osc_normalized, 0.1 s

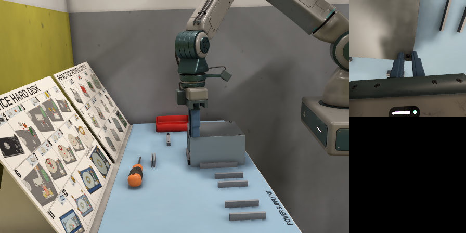R 507 214 110, -1 0 -100, -33 94 0, 14. Base. Camera 422 1097 369, 15 -96 -24, -99 -14 -3

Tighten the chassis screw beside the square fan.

[0.001, 0.002, 0.000, 0.000, -0.010, -0.024, 0.99, 0.000, 0.000, 0.000]
